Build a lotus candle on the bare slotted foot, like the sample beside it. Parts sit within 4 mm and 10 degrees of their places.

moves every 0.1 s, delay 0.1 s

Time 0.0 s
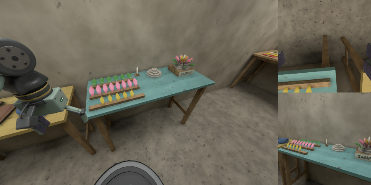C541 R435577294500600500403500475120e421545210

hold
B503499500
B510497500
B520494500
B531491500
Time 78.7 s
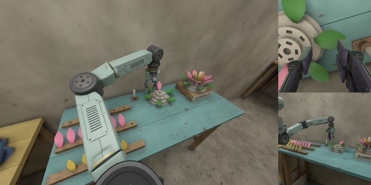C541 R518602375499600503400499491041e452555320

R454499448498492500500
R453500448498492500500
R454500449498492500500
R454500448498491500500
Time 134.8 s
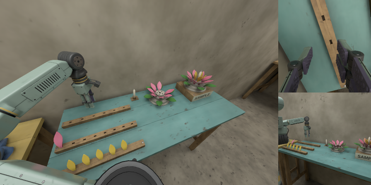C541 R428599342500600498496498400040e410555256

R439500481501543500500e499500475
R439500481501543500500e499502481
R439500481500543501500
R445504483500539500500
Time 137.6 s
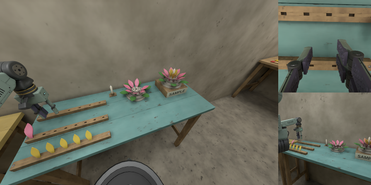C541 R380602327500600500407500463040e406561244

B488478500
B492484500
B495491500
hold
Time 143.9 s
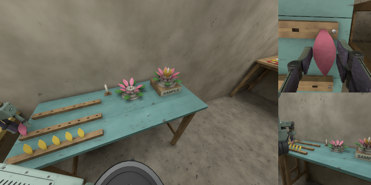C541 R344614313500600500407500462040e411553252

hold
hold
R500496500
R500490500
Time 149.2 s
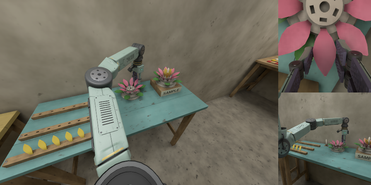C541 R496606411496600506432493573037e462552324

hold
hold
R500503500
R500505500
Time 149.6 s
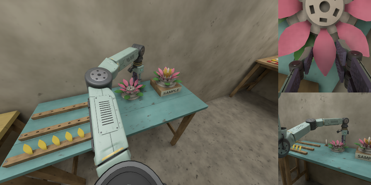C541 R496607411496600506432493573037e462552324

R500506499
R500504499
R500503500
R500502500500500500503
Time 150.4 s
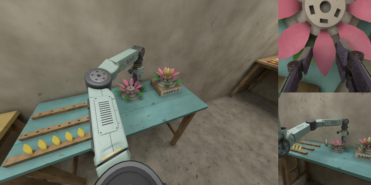C541 R496609411496600506432493573040e461553324

R500482500
R500476500500501500500
R498478496500506500500
R494486491500512500496
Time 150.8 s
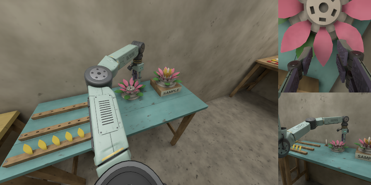C541 R496601410497600507433493574040e463550324

R487493483500524500500
R482497475499536500500
R478500468499546500500
R476501464499552500500
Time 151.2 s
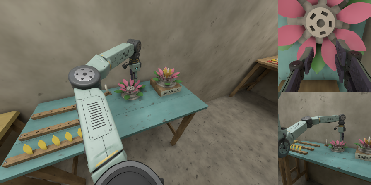C541 R490598402499600507466493594036e454548318

R473501461499555500500
R474500462498555500500
R474500462498555500500
R474500461498555501500e468514472
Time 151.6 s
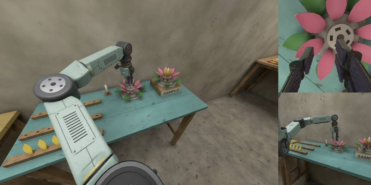C541 R480598387503600505542494591036e437549306

R473500462499555501500
R473501462499555501500
R473501461499555501500
R473500461499556501500
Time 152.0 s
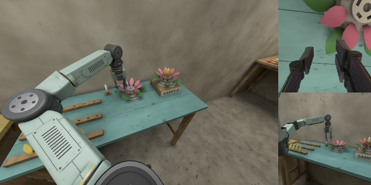C541 R469599371504600502593495535036e425554294

R473500462499556501500e482500466
R473501462499555501500e484496463
R473500461499555501500e486493461
R473500461499556500500e486499460
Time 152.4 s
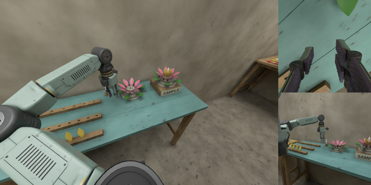C541 R458598355503600499591497459036e416556280

R473500462500555500500e488497458
R473500463500555500500e491495456
R473500462500555501500e492498455
R474500462500556500500e494501454
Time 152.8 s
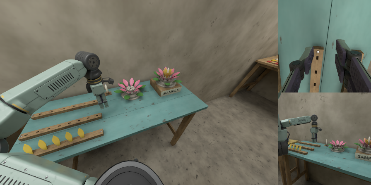C541 R447598339501600498536498407036e411554262

R474500462500556500500e496501452
R473500462500555500500e500499452
R473500462500556500500e502499451
R475501464500554499500e504502454
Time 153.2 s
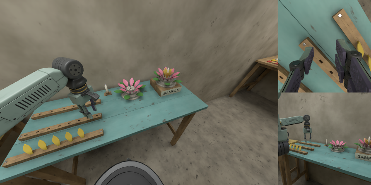C541 R436598323499600499459499409036e410555242

R477505467500550499500e507500458
R479509470500544500500e505509465
R484513478499533500500e501516476
R491516487499520500500e499517487
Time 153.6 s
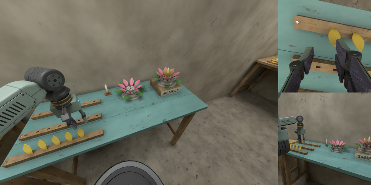C541 R427601310500600501411500454036e412557224

R496513495499509500500
R499508498
hold
R500501500500500500500
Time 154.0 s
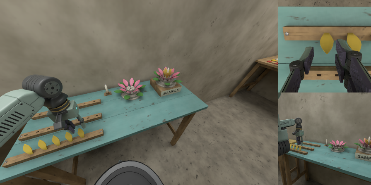C541 R426606308500600500406500465036e412561220

hold
hold
R498502500
R495505499
R496510499
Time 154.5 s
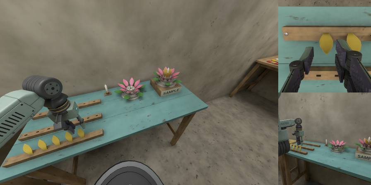C541 R425606308500600500406500465036e412562220

R498514499
R500515500
R500513500
R500510500
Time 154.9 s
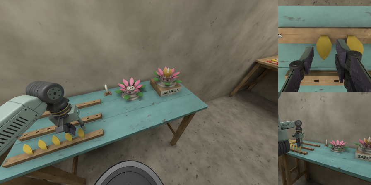C541 R424612308500600500406500465036e412565219

R500507500
R500504500
hold
hold
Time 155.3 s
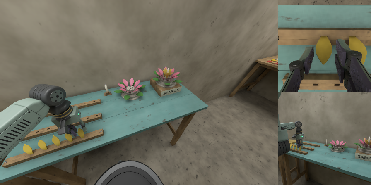C541 R424614308500600500406500465036e411566219

hold
R500500500500500500490
hold
hold
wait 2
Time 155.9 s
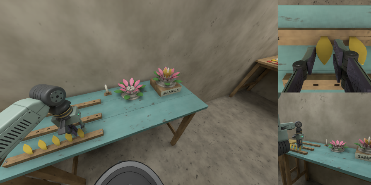C541 R424614308500600500406500465028e411566219

hold
R500496500
R500490500
R500479500
R500465500
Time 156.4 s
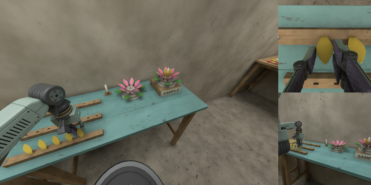C541 R424612307500600500406500465028e411566219

R502456503
R506453510
R512460522
R519472535500500500500e499476539
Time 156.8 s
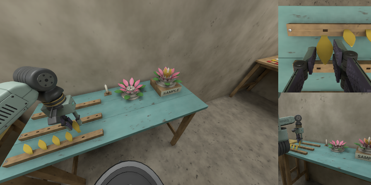C541 R425596309500600500406500465028e412557223

R526485548e499478550
R531494556e501482558
R533499558501501500500e504487562
R533501560e508489562
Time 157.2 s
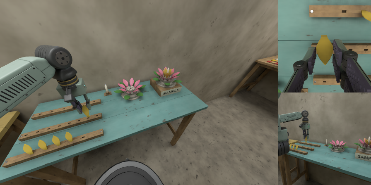C541 R435588327500600500406500465028e412548242

R533501560e512492563
R533501561
R534501561502501501500
R533501560
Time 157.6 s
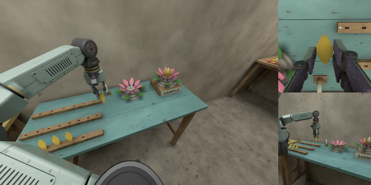C541 R449588352500600500406500466028e417544269

R534501560
R533501561
R532501560
R533501561502501500500
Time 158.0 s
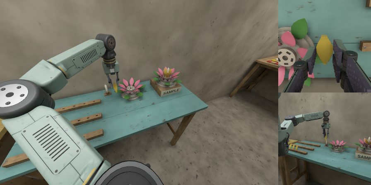C541 R462588376500600501406500467028e429544293

R532504557
R529508553
R523514543
R515520530
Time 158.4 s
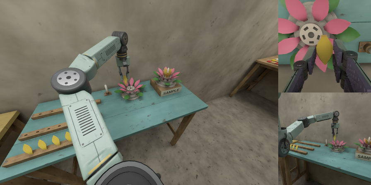C541 R475589399500600501405501467028e448548315

R507522516
R501520506
R500516502
R499511500
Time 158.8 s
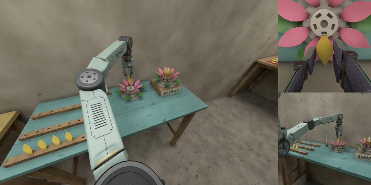C541 R480597408500600502405500467028e456553321

R499506500
hold
R500500500
hold
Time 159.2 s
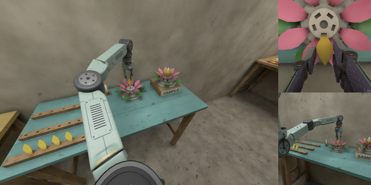C541 R479600408500600502405500467028e454554321

hold
R501501500499501502500
R503502500499502503500
R503503500
R501503500
R499504500
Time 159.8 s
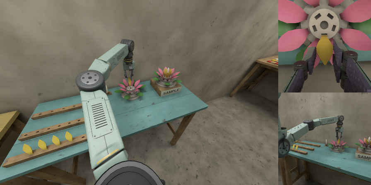C541 R480600408497600501405498469028e456554322

R500505500
R500505500
R500504500
R500503500
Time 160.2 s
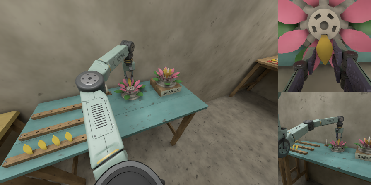C541 R480602408497600501405498469028e455555322

hold
hold
hold
R500503499
R500505499
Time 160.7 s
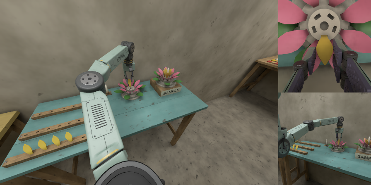C541 R480603408497600501405498469028e455555322

R500506500
R500504500
R500503500
R500501500500500500503
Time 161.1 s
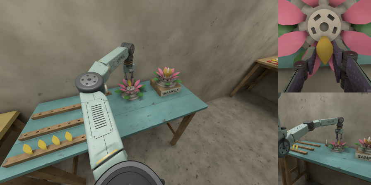C541 R480605408497600501405498469028e454556322

hold
hold
R500496500
R500491500
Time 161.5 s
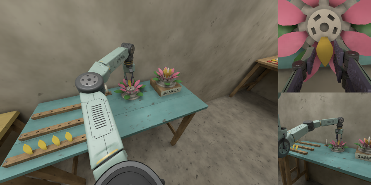C541 R480605408497600501405498469031e454556322

R500483500
R500478500
R500480500
R500486499
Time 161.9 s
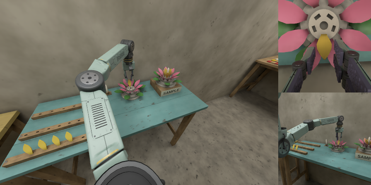C541 R480599408497600501405498469031e456553322

R496494494
R491498487500500500505
R482500474
R474500462
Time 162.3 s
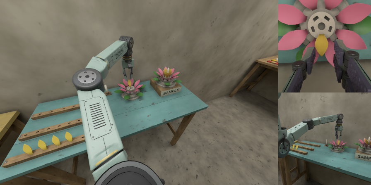C541 R479595405497600501405498469031e453551319

R468499452499499499500
R464499446e452491451
R463500445499499499500
R462500443
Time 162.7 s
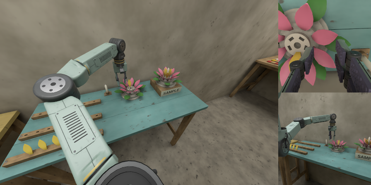C541 R467595387497600502405498468036e435548303

R463500444499499499500
R463500443
R462500443
R462500443
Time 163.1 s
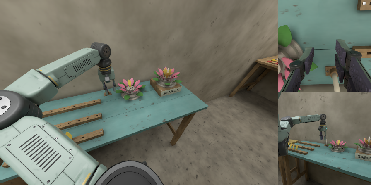C541 R452596364498600502406499467036e420547280

R463500444498499499500
R463500444
R462500443e492505438
R462500444499499499500
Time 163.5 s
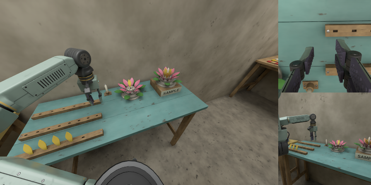C541 R437596341499600501406499466036e412549254

R462500443
R462501444
R465504448
R470510456
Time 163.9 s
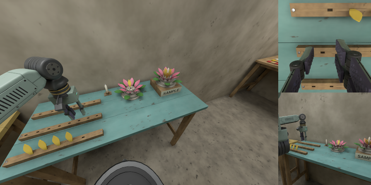C541 R421596318500600501406500466036e412553229

R478519467
R486527478499499500500
R494529490
R498527497e500509496
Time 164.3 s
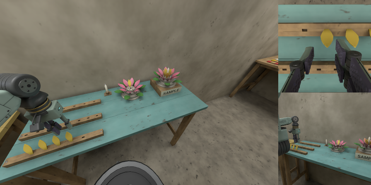C541 R412603303500600501406500465036e414561215

R500522500
R500518500
R500512501
R500507500
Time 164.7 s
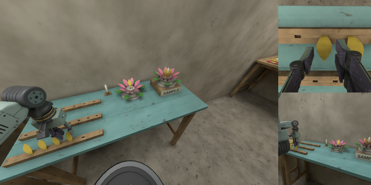C541 R412612303500600500406500465036e414564213

R500503500
hold
hold
hold
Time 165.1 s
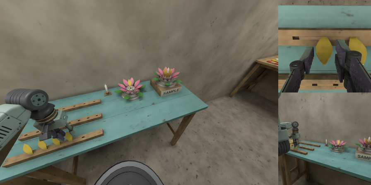C541 R412614303500600500406500465036e414565213

R500500500500500500490
hold
hold
hold
hold
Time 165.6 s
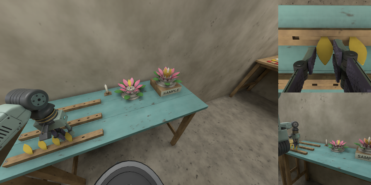C541 R412614303500600500406500465028e414565213

hold
R500496500
R500490500
R500479500
R500465500
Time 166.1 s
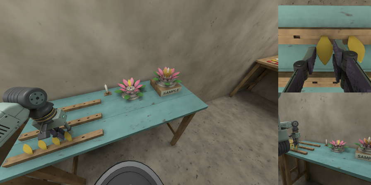C541 R412611303500600500406500465028e414564213

R502456504500499500500
R506453509500497500500
R513459521500493500500
R522472534500488500500
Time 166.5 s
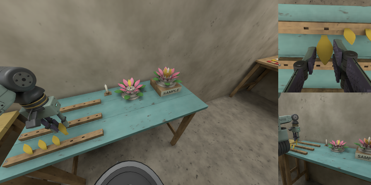C541 R413594305500600500408500462028e415556216

R530485546500483500500e499472544
R534495553500480500500
R537499557501479500500
R537501557501479500500e499495560
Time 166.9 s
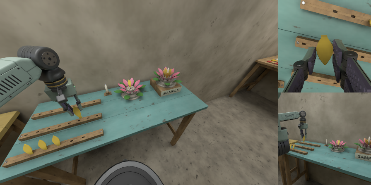C541 R425588324499600500420499441028e414545233

R537500557501479500500e502499562
R537501557501479500500e508496562
R538500558501479501500e511502564
R538501558501479501500e516504564
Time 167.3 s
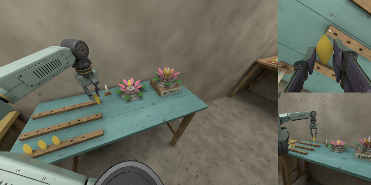C541 R440588348499600500441499420028e416542259

R538502558501479501500
R537501557501479501500
R538500558502479501500
R537501559502479501500
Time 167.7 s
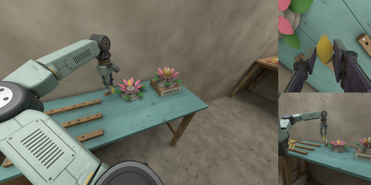C541 R456588371498600499467499406028e425542285

R534503555501480501500
R532507551501481501500
R526513540501485501500
R518520529502489500500
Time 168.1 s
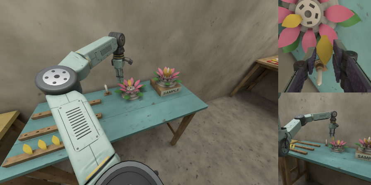C541 R470589393497600499494499400028e442543307

R508522516502494500500
R502521506
R500515501
R499511500
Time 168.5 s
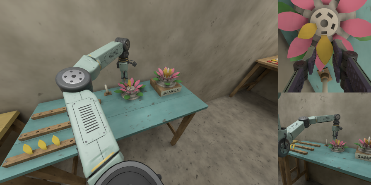C541 R474597399497600500502500400027e447547314

R499506500500500500500
hold
hold
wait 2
R501502501499501500500
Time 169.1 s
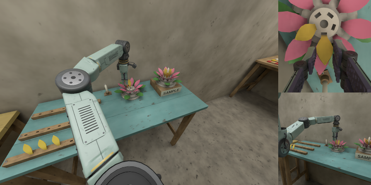C541 R474599399497600500502500400027e446548314

R502503501498502500500
R502505501
R501506501
R500506500
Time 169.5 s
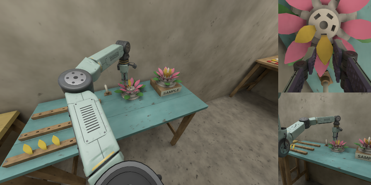C541 R474601399497600498500498400027e447549315

R500505500
hold
hold
hold
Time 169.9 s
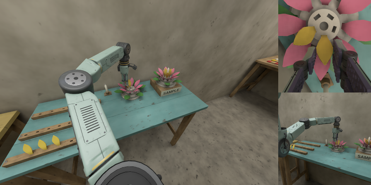C541 R474603399497600498500498400028e447550315

R500503500
R501505500
R501506500
R500504500
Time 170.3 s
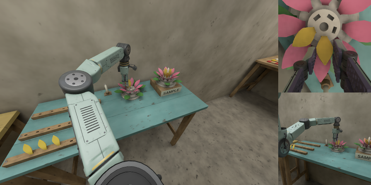C541 R474604399497600498500498400028e447551315

hold
R500501500500501500503
hold
R500500500500500500500
